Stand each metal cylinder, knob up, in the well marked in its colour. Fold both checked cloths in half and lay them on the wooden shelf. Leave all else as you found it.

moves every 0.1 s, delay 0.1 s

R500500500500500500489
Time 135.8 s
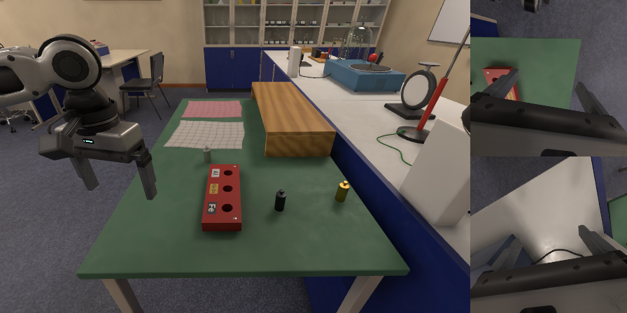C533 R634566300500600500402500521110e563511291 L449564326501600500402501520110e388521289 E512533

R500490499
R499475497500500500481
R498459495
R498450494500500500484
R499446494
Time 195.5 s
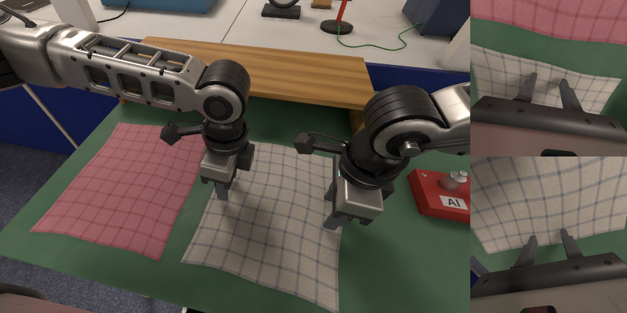C551 R544591296500600500529500596046e610515275 L497592311500600500529500596044e426526318 E510551

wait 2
R501505500 L500505499
R501510499 L499510498501501500500
R500511499 L499510499
R500507500 L500507500500500500500
R500504500
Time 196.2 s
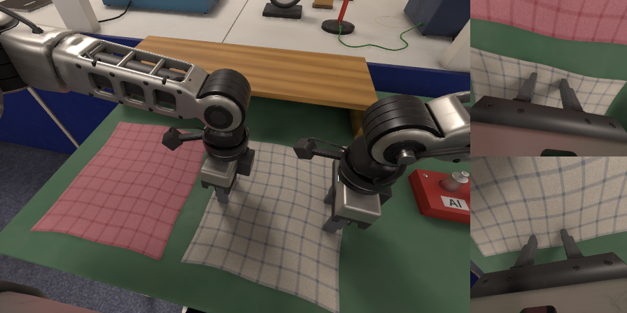C551 R545594296500600500529500596046e610517275 L497594310500600500530500595044e426527318 E511551

R500503500500500500497
hold
hold
hold
hold
R500503501500500500490 L500503500500500500490
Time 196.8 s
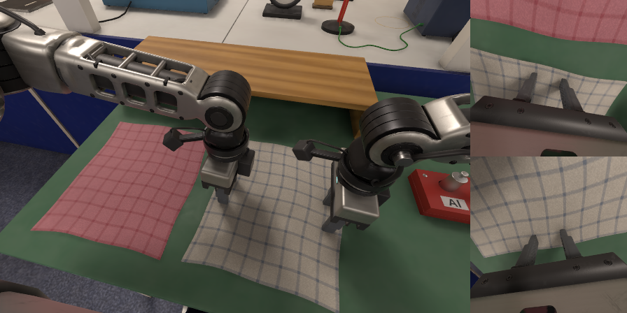C551 R544595296500600500529500596043e610517276 L497595310499600500530500596044e427527319 E511551

R500502501 L499503501
R500502501500500500490 L499502501500500500490
R501502501500500500490 L500502500500500500490
R501503501500500500490 L500502500500500500490
R500503501500500500490 L499503500500500500490
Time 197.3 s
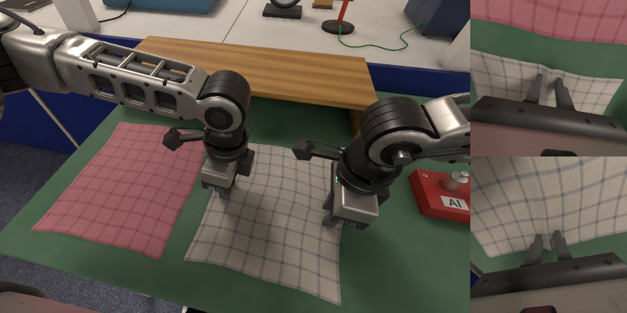C551 R544595296500600500529500596014e610517276 L497595310500600500530500595016e427527319 E511551

R500502500500500500493 L499503501500499500492
R500503500500500500493 L500503501500499500492
R501503500 L500503501500500500495
R501502500500500500495 L499503501
hold
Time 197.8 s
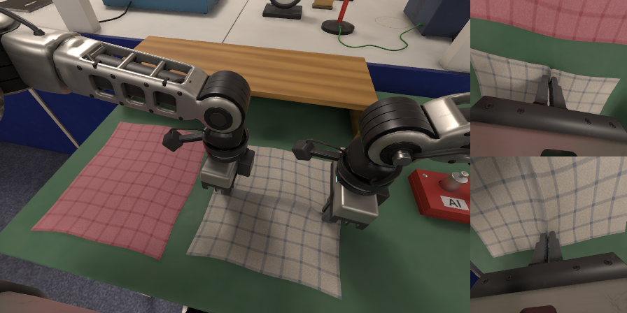C551 R544595296500600500529500596002e610517276 L497595310500600500530500596005e427528319 E511551

R500503500
hold
hold
hold
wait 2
R500487500 L499488501
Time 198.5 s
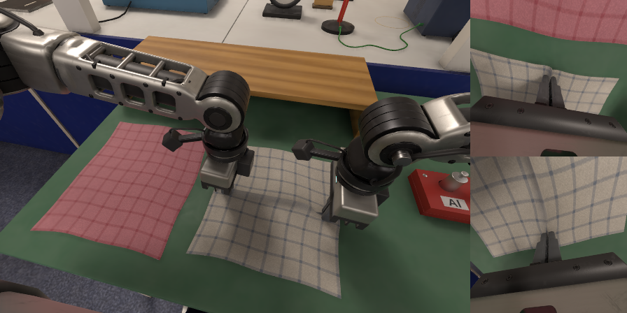C551 R544595296500600500529500596002e610517276 L497595310500600501530499596002e426528319 E511551

R500470500 L499471501
R501456500 L499456500
R501449500 L500449500
R501446501500500499500e501472489 L500446501
R501446502501500499500e499472489 L500446502501500500500
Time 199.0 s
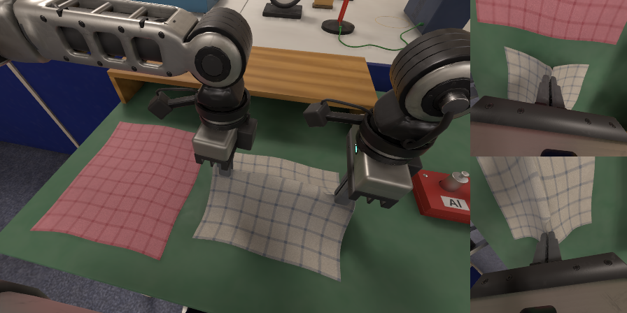C551 R544575296499600500529500596002e611509272 L497575310500600501530499595002e425519318 E511551

R502446506503500499500e499475488 L502447505503499499500
R505447511505499499500e499478488 L505448510505499498500e501471494
R508449517508499498500 L507449516508499496500
R510451523512499497500 L509450521510499495500
R512456531514498497500 L512455528513499494500
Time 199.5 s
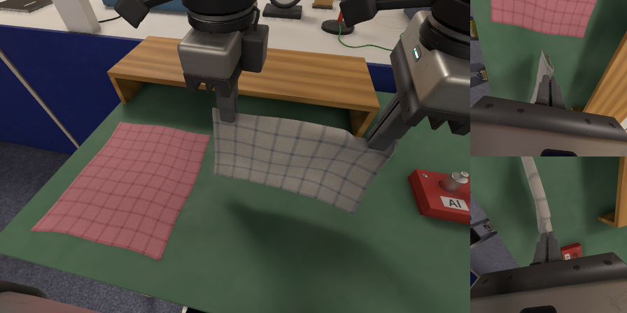C551 R547547302501599510528490595002e611497266 L499547315505599510528489595002e425505315 E511551

R514461538515498497500 L514461535514499493500
R515470545516498497500 L516470543515500493500
R516479551516498496500e496496502 L516480549514500493500e506494499
R517490555514498497500e496500505 L517490552514500494500
R517497555513499498500 L516497554513501494500
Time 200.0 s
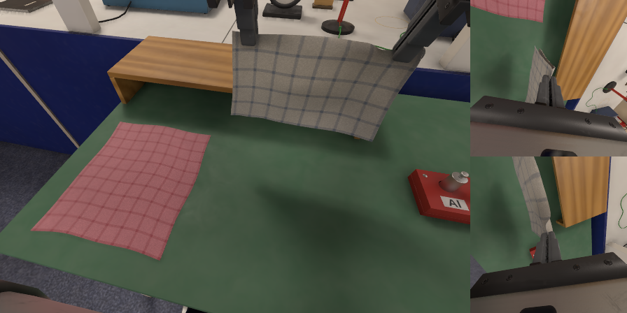C551 R555530324506593536523463590002e610492264 L507530337516593533524463590002e428498313 E511551

R516501555513499498500 L517501555512501495500
R516502556513499498500 L516503555512501495500
R516503556513499498500 L517503554512501495500
R516503555513498498500 L517503554512501494500e515509506
R516503555513498498500 L517503554512501494500e515509505
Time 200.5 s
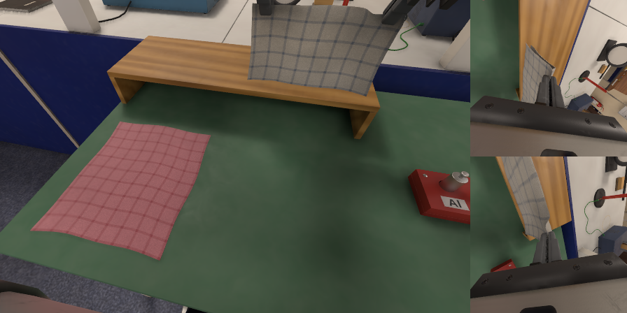C551 R564530354509582556520444580002e607496270 L516530366525582552521443580002e434502316 E511551

R516503555513498498500 L516503554512501495500e518511505
R516503555513499498500 L516503554511501495500e522512505
R516503555513499498500 L517502554512501495500
R516502555512499498500 L517503553512501495500
R514504551511498498500 L516505549510501495500
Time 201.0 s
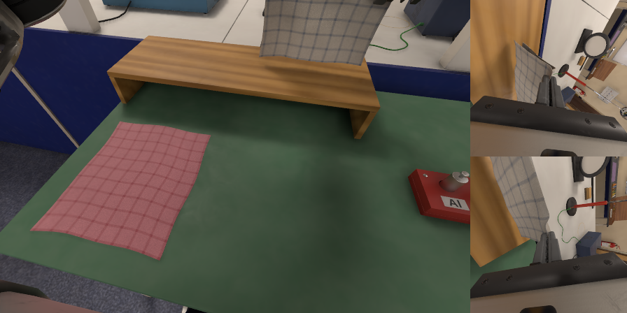C551 R573530383510568573516427566002e602502279 L524530394533567566517427566002e446507319 E511551

R508514530504499500500 L510513529503501497500
R502523507497499502500 L503523506496500499500
R498526489492500502500e503504499 L498527489492500501500
R496527481491500502500e506500497 L496527481491499503500
R494525476491501501500e509500493 L495526476492499504500
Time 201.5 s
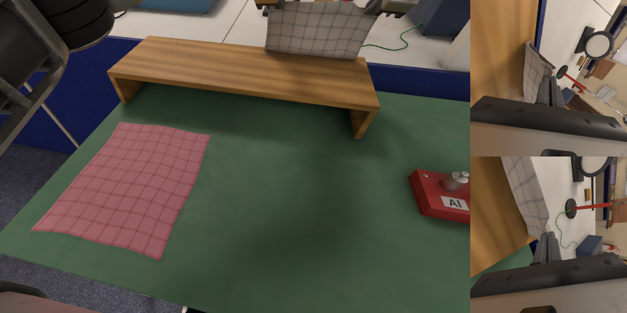C551 R575540390508569572515428568002e597508284 L527540402534568565515428568002e455514319 E511551

R494525473492501501500 L494525473494498504500
R494525472493501500500 L493524472494498504500
R494525472493501500500 L494524472494498504500e486501500
R493524472493501500500 L494525472494498504500e489499500
R493524472493501500500 L493524472494497504500e490502500
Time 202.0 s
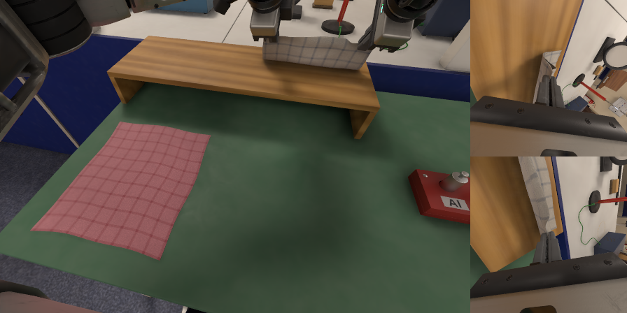C551 R572553376509578562517438576002e603509280 L524553387527577558518437576002e447516320 E511551

R494524472494501500500 L494524472494498504500
R494524472494501501500 L494523473495498504500
R494522475494500501500 L494521475495498504500
R495517479494500500500 L495517479495498504500
R497510488 L497511488
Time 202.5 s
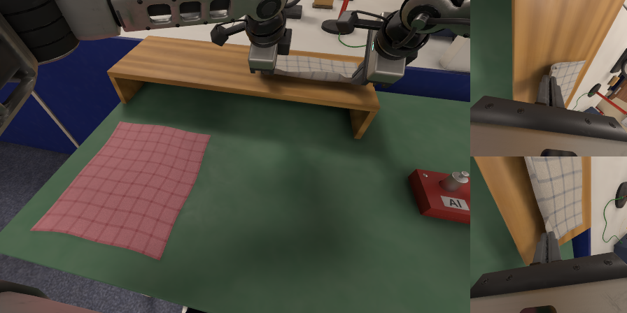C551 R569565362509584553519446582002e608511276 L520565373519584551519446582002e442518321 E511551

hold
hold
R500500500
hold
R500500500500500500520 L500500499500500500520
R500499499 L500499498
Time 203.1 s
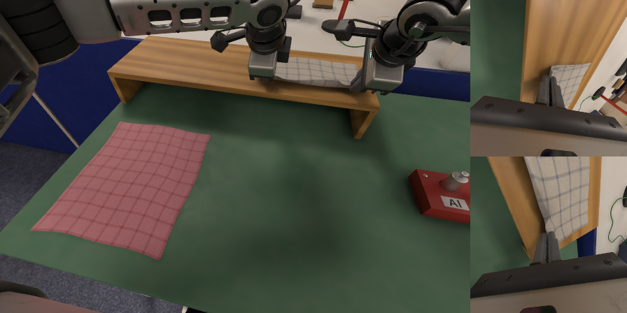C551 R568567360509585552519448583005e608512276 L520567371517585550519448583002e442519321 E511551

R499497496500500500510 L500497496500500500516
R498490489 L498490489
R494483482500500500508 L495483482499500500508
R487480476498501501500 L487480477
R479484474496501501500 L479484476497500501500e477487495
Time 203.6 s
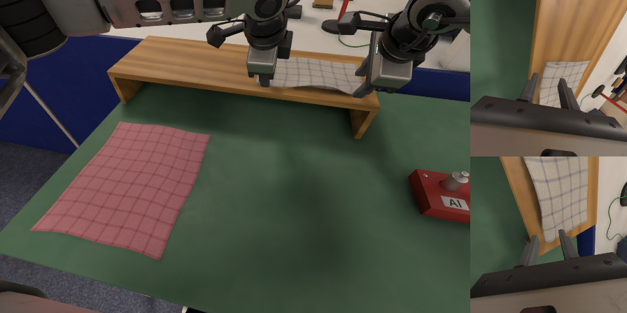C551 R566562354509585552519448583038e610510274 L518562365518585549519448583038e440517320 E511551

R466493476494501501500 L466493478494501502500
R456501478492501502500e479490518 L456501481492501504500
R451505480491502502500e473490522 L451505483491501504500
R451506481491502502503e470492523 L451506483491501504503
R450507481490501502500 L451507482490501504500
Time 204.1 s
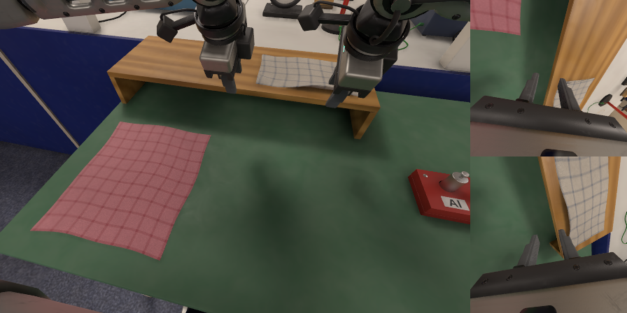C551 R546560342508591540523459588038e603505279 L498560354514591539523459588038e423514316 E511551

R450506480490501502500 L451507483490502503500
R451506480491502502500 L450507483491502503500
R451506480491502503500 L451506483491501504500
R451506480491502503500 L451505482491501504500
R450506480491501502500 L451505483491501504500
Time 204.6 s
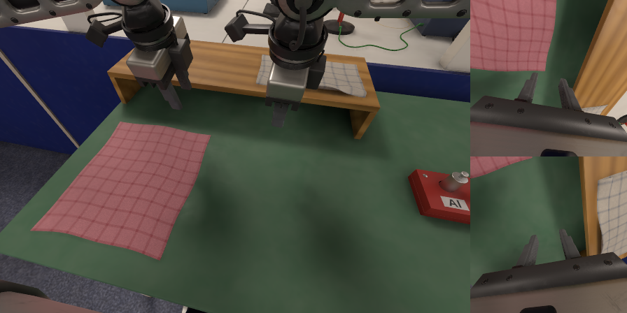C551 R519563331505597523527476593041e585504290 L471564345509597523527476593041e402517306 E511551

R450506480491501502500 L451506483491501504500
R451506480491502502503 L451507483490501504503e473503472
R453508481491502502500 L453509483491501503500
R456513482491501502500 L456513485492501503500
R463522485493501502500 L463523487493501503500
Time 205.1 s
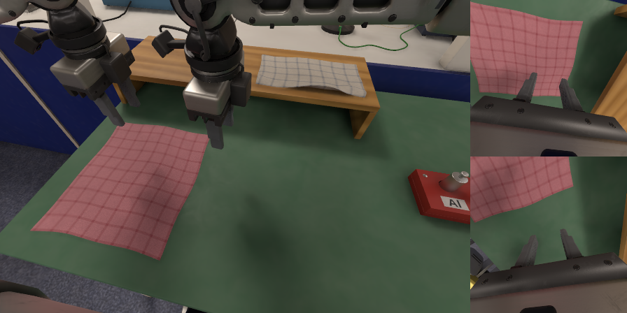C551 R493567321502600506530493595044e563507297 L445567336503600507530493595044e387520292 E511551

R472531489495501502500 L472531490495501503500
R484538494 L484537495497500502500
R494540498499500501500 L494539498
R499535500 L500535500
R500526500 L501526500
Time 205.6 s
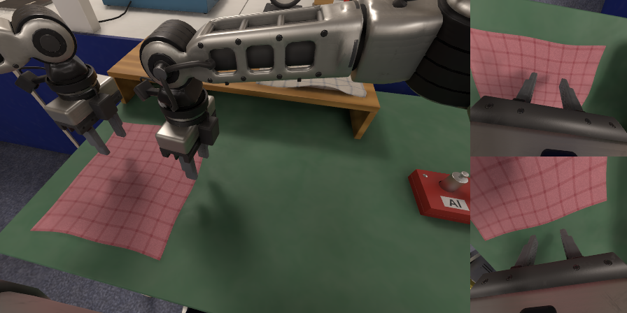C551 R482585317500600500531500595044e551517300 L435585332500600500531500595044e382525284 E511551

R500514500 L500514500
hold
L500500500
hold
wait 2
B500500506
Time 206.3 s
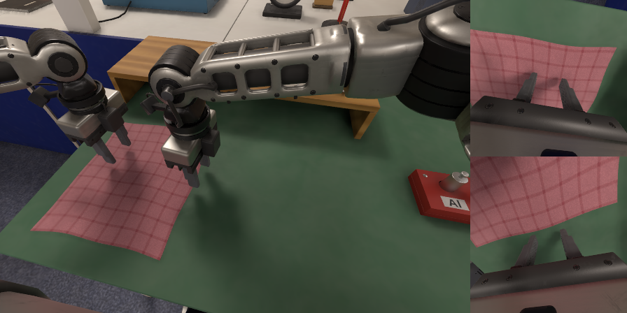C551 R482590317500600500531500595044e551521300 L435591333500600500531500595044e382527285 E511551

B500500520
B500500535
L499500499 B500500540
B500500532
L500500500 B500500515
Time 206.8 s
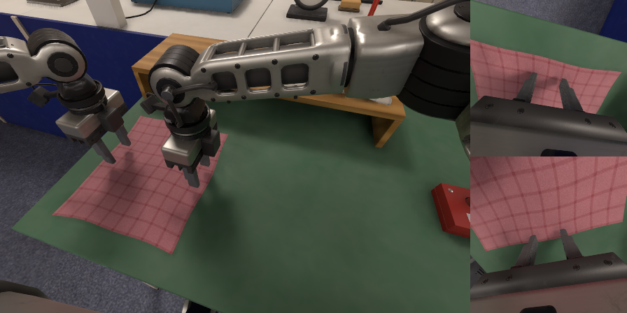C551 R482590317500600500531500595044e552521299 L435591332500600500531500595044e383527286 E511551

L501500501
hold
hold
hold
R499507500 L499507501
